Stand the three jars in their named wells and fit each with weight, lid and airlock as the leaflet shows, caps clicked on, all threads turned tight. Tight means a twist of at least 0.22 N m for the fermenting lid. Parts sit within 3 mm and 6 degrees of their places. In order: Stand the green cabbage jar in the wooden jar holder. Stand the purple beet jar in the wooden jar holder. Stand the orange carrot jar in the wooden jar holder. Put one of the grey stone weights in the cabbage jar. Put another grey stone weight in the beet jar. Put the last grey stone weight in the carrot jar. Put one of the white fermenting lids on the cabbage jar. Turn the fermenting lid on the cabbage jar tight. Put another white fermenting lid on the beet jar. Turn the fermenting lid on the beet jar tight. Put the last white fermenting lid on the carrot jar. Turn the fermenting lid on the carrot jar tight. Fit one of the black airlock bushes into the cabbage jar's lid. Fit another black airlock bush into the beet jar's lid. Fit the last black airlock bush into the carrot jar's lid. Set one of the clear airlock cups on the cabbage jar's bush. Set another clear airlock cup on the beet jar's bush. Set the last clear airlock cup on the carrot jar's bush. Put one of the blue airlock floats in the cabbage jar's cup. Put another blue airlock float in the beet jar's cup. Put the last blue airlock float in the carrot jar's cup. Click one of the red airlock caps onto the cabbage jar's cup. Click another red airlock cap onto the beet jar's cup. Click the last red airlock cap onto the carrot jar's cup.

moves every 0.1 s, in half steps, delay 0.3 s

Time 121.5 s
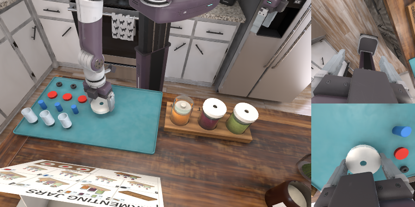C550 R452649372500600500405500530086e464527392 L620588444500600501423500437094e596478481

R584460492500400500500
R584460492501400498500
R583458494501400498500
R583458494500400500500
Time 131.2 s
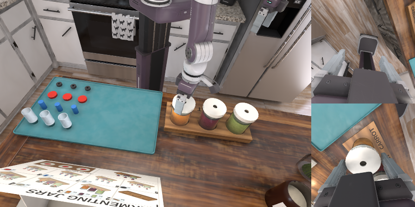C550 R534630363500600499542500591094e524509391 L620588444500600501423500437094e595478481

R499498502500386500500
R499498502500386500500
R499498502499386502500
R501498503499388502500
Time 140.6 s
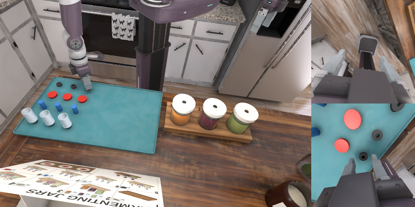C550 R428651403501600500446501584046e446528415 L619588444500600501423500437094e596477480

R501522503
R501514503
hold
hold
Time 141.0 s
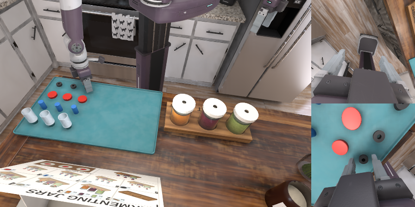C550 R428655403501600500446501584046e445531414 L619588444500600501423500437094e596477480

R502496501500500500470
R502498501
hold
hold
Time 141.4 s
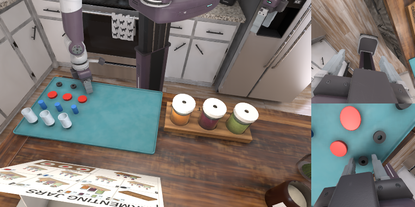C550 R428657403501600500446501584046e445533414 L619588444500600501423500437094e596477480

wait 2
R502494501
R503486502
R513474499500496500500
R525466495500492500500
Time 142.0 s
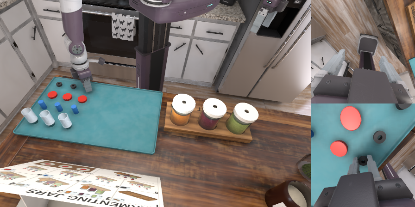C550 R428657403501600500446501584025e445533414 L619588444500600501423500437094e596477480

R543460490500486500500
R560460484500482500500
R581460479500478500500e521476485 Le497506505
R596460474500472500500e561456468 Le498506503
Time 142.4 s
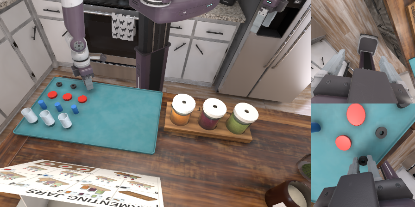C550 R431652402501600500443501582025e447528414 L619588444500600501423500437094e596477480

R610460471502466501500
R617458467501464498500
R624460467501464498500
R624460467501464498500
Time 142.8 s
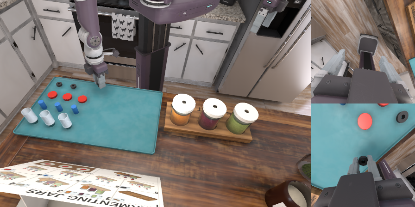C550 R448643397500600500429500570025e456519408 L619588444500600501423500437094e596478481

R622460467501462498500
R620460466501462498500
R622460467500464500500
R623458465500464500500
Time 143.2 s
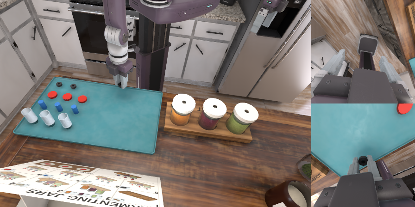C550 R473635390500600500413500550025e475510400 L620588443500600501423500437094e596478480

R623458465501462498500
R626460468499462497500
R625464469499462497500
R623466468499464497500
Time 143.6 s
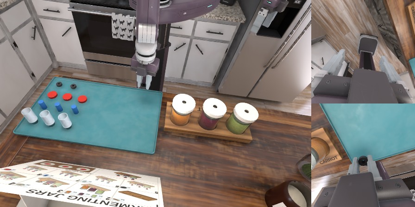C550 R497627382499600500403499525025e497503398 L620588443500600501423500437094e595478480

R623476468502464497500
R623486468502462497500
R623494468499462497500
R623496468499464497500
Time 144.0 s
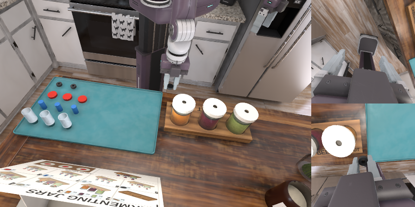C550 R523620375499600500400499499025e515498400 L620588443500600501423500437094e596478480

R622498467499464497500
R622500467499462497500
R622500467499462497500
R622500467499464497500
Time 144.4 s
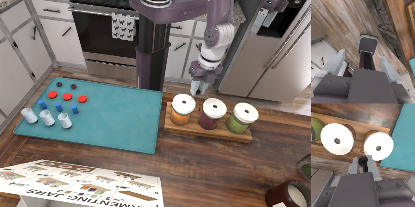C550 R548619368499600501404499473025e529501400 L620588443500600501423500437094e595478481

R615500470499466497500
R604502472499468497500
R586504477499474497500
R570506481499478497500
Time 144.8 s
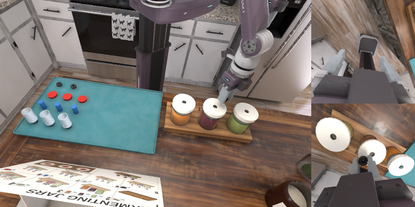C550 R573619361499600501414500449025e542510399 L620588444500600501423500437094e595477481

R551510488498484499500
R534512491498490499500
R518512495
R506508499499498497500
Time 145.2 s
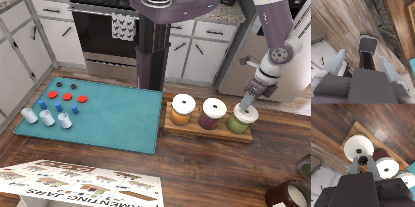C550 R590621356499600501425500434025e551521397 L620588444500600501423500437094e595477481

hold
hold
hold
hold
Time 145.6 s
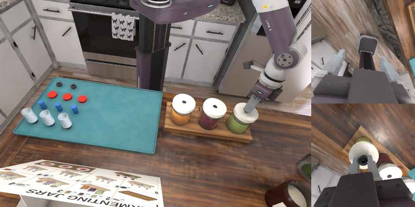C550 R593623355500600501427501431025e554526397 L620588444500600501423500437094e595477481

hold
hold
hold
R496498502
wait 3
R499502502
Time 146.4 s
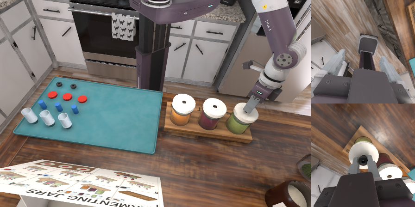C550 R593623355500600501427501431025e554526397 L620588444500600501423500437094e595477481

R499510502
R497512501
R497508501
R499504502
R499502502
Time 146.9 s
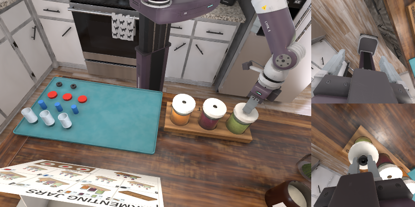C550 R593624355500600501427501431025e554527397 L620588444500600501423500437094e595477481

R499502502
R499504502
R499504502
R499504502
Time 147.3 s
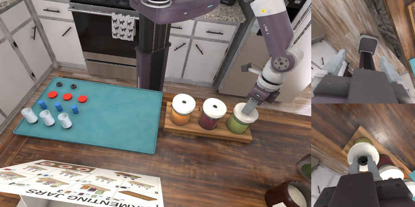C550 R593626355500600501427501431025e554528396 L620588444500600501423500437094e595477481

hold
hold
R499498502500500500515
hold
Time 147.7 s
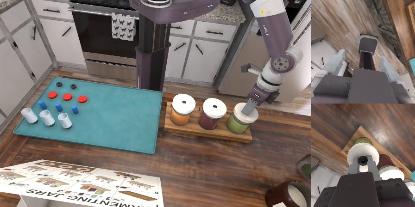C550 R593626355500600500427500431025e554529396 L620588444500600501423500437094e595477481

hold
hold
hold
R498492503
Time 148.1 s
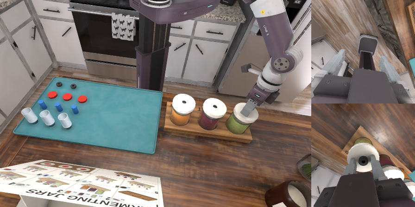C550 R593626355500600500427500431040e554529396 L620588444500600501423500437094e595478481

R495484504
R490476505500502500500
R478472507500506500506
R464472512500510500500
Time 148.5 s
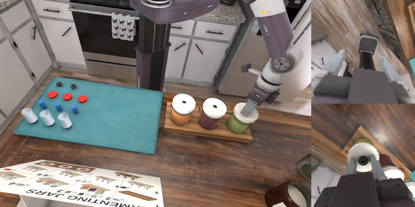C550 R593626355500600500427500431040e554528396 L620588444500600501423500437094e595477481

R444478516500514500500
R428486520502520501500
R410492525502526501500
R393498528502532501500
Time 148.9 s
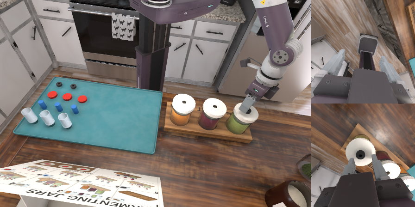C550 R589621356500600500425500434046e552521397 L620588444499600501423500437094e595477481

R381500532500534500500
R377502535502534501500
R377502535501534503500
R378502533501536503500
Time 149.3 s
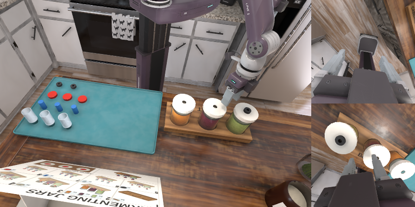C550 R571619361501600500414501449046e543510398 L620588444499600501423500437094e595477481

R377502535501536503500
R377504535502536501500
R377504535501536503500
R377506535501536503500
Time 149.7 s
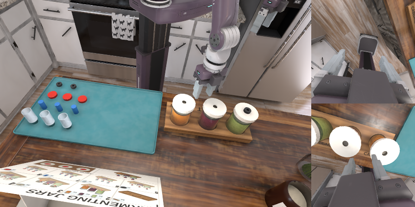C550 R550620367501600500405501469046e530503399 L620588444499600501423500437094e595478481

R377512535501534503500
R377518535501534503500
R378522533501536503500
R377526535501536503500
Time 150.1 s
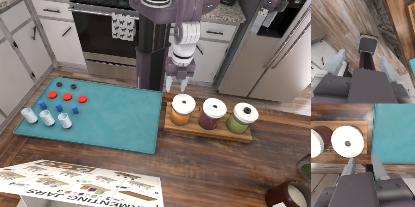C550 R521621375501600500400501497046e515499399 L620588444499600501423500437094e596478481

R376526536501536503500
R374526535499536502500
R376526533499534502500
R376526533501534503500
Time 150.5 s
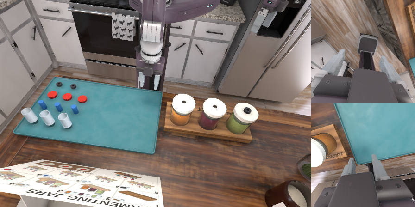C550 R497626381501600501403501523046e498501398 L620588443499600501423500437094e596478480

R376526536501536503500
R374526535501536503500
R376526533499536502500
R377526535499536502500
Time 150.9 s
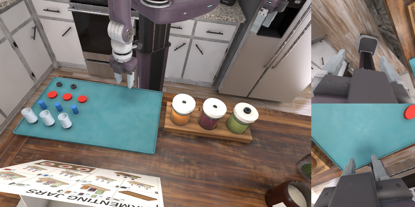C550 R472632388501600501411501546046e477506400 L620588443499600501423500437094e596478480

R374524535501536503500
R376526536502534504500
R382526535501532503500
R394526531499530504500
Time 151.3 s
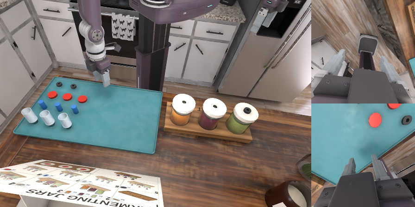C550 R447638395502600500426501568046e458513408 L619588443500600501423500437094e596478480

R409526526499526504500
R426526521501522503500
R447526516501516503500
R465524510501510503500
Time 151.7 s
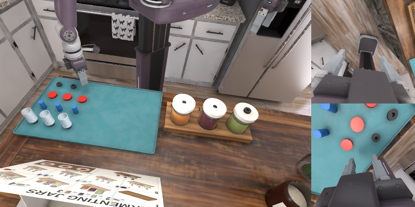C550 R423643402501600500444501583046e445521416 L619588444500600501423500437094e596478480

R481520507
R493514503
R499506502
R502502501
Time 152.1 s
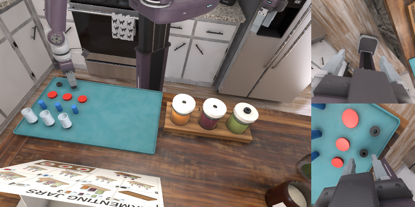C550 R411649405500600500454500589046e439529419 L619588444500600501423500437094e596478481

R502500501500502500500
R502498501
hold
hold
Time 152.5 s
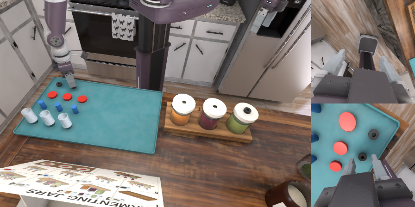C550 R410651405500600500455500589046e438531419 L619588444500600501423500437094e596478480

hold
hold
hold
R504498501
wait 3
R502512501
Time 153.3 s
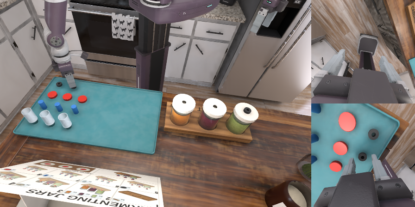C550 R410651405500600500456500590046e438531419 L619588444500600501423500437094e596478480

R502524501
R500528500
R502524501
R502514501
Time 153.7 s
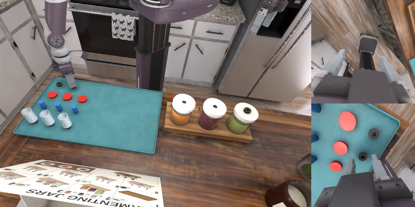C550 R410652405500600500456500590046e438532419 L619588444500600501423500437094e596478480

hold
hold
R502496501500500500470
hold
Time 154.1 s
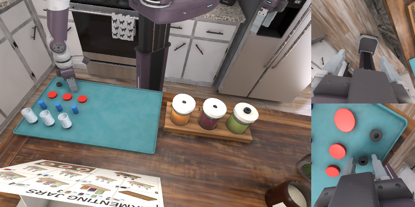C550 R410657405500600501456500590046e437537419 L619588444500600501423500437094e596478480

hold
hold
hold
hold
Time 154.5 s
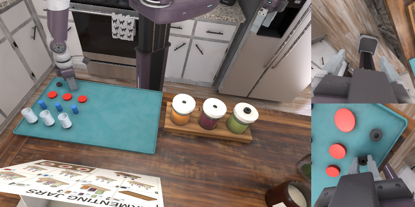C550 R410657405500600501456500590025e437537419 L619588444500600501423500437094e596478480

R502494501
R504486501499498502500
R513474499499496502500
R525464495500492500500
R543460490501486498500
R559460483501482498500
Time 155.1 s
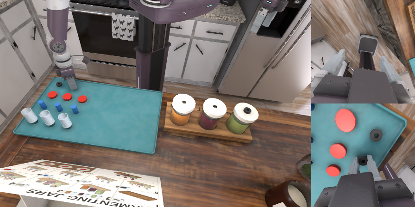C550 R410656405500600500455500589025e438536419 L619588444500600501423500437094e596478480

R579462478500476500500
R597462472500470500500
R611464469501466498500
R617466467499464497500
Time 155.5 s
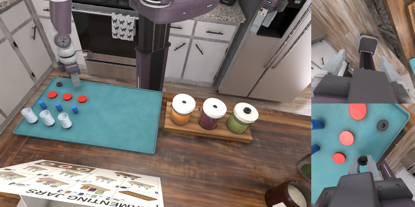C550 R418649403499600500447499585025e442527416 L619588444500600501423500437094e596478480

R622466467499462497500
R624466467499462497500
R624466467499462497500
R622468467501462498500
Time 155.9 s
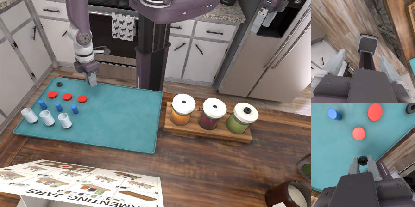C550 R439641396499600500429499571025e455517409 L620588444500600501423500437094e596478480

R622468467501462498500
R623466465499462497500
R626466468499460497500
R625466469501460498500
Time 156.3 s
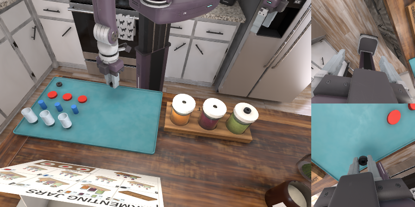C550 R464634389499600500413499549025e473509401 L620588443500600501423500437094e596478480

R624466467501462498500
R624466467499462497500
R623468468499462497500
R623470468499462497500
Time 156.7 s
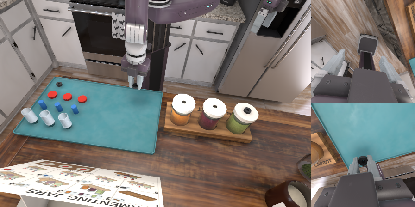C550 R489627381498600501403498523025e493502398 L620588443500600501423500437094e595478480

R622478467499462497500
R622486467501462496500
R623494465502462497500
R622498467501462498500
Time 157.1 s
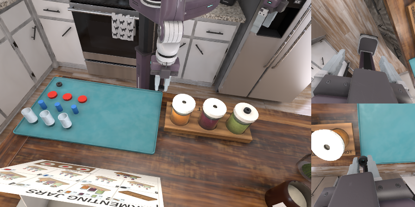C550 R514621374498600500400498496025e511498399 L620588443500600501423500437094e596478480

R616500468499464497500
R607500472499466497500
R592502476499470497500
R575506480498476499500
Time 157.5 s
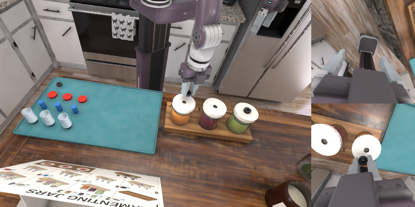C550 R539620367498600501405498469025e526501398 L620588443500600501423500437094e595478481

R555510486498484499500
R537512491499488497500
R519512496
R507510500
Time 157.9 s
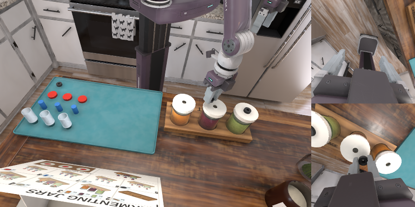C550 R558620361499600500414499449025e537507397 L620588444500600501423500437094e595477481

hold
hold
hold
hold
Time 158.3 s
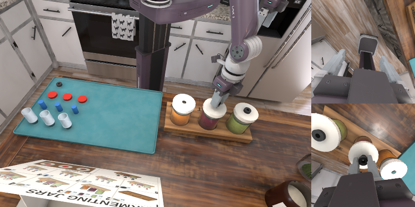C550 R563623359499600500417500445025e539511396 L620588444500600501423500437094e595477481

hold
hold
hold
R497498501
R496498502
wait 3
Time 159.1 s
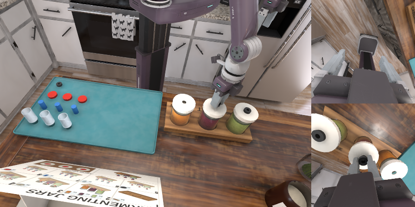C550 R563623359500600500417500445025e539511396 L620588444500600501423500437094e595478481

R499502502
R499508502
R499510502
R499508502
R499504502
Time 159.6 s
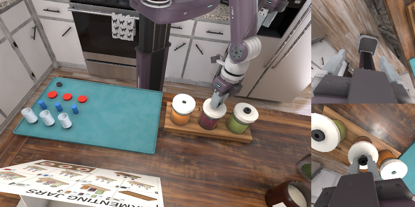C550 R563624359500600500417500445025e539511396 L620588444500600501423500437094e595477481

R499502502
R501502503
R499502504
R498502503
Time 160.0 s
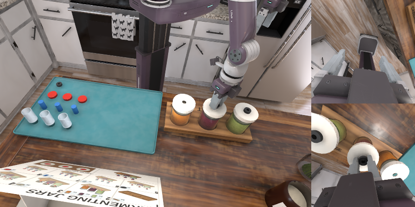C550 R563626359500600500417500445025e540513395 L620588443500600501423500437094e595477481

R499502502
R499504502
hold
hold
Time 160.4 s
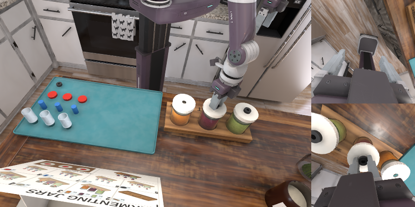C550 R563626359500600500417500445025e540514395 L620588444500600501423500437094e595477481

R500498500500500500516
hold
hold
hold
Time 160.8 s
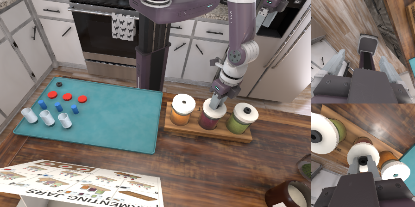C550 R563626359500600500417500445025e540514395 L620588444500600501423500437094e595478481

hold
R498494503
R497488505
R492478505
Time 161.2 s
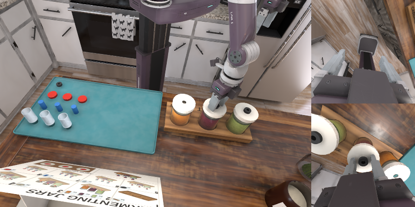C550 R563627359500600500417500445041e540514395 L620588443500600501423500437094e595478481

R487470506500502500506
R472470510500508500500
R455476514500514500500
R436484518500520500500
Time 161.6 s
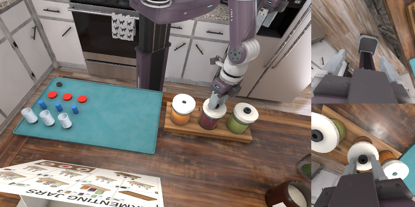C550 R563624360500600500417500445041e539512396 L620588444500600501423500437094e595478481

R418492523500524500500
R400498528502528501500
R388502532501532503500
R382504535499536502500
